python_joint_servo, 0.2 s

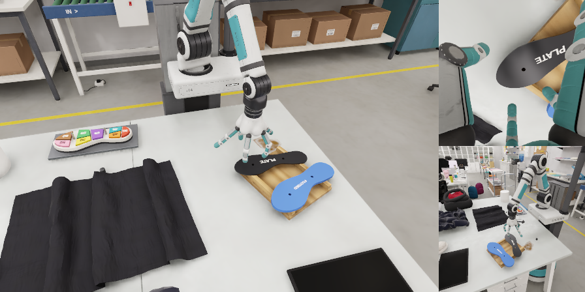R joints -16 19 128 -1 33 11, 448 107 108, 0 -2 -100, 100 10 -1, 111, tips 0 -63 147, 112 -37 130, 37 52 147, -37 51 147, -111 -36 131. Torso joints 715. Base. Camera 1130 -211 765, -72 22 -66, 28 96 2
arm.servo_j([-0.275, 0.330, 2.239, -0.025, 0.579, 0.200])
arm.gripper.move(0.111)
arm.move_thumb(0.000, -0.063, 0.147)
arm.move_index(0.112, -0.037, 0.130)
arm.move_middle(0.037, 0.052, 0.147)
arm.move_ring(-0.037, 0.051, 0.147)
arm.move_little(-0.111, -0.036, 0.131)
torso.move(0.715)
base.move(0.000, 0.000, 0.000)

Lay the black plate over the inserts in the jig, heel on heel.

arm.servo_j([-0.386, 0.396, 2.138, 0.000, 0.605, 0.194])
arm.move_thumb(0.000, -0.064, 0.147)
arm.move_ring(-0.037, 0.052, 0.147)
arm.move_little(-0.114, -0.037, 0.128)
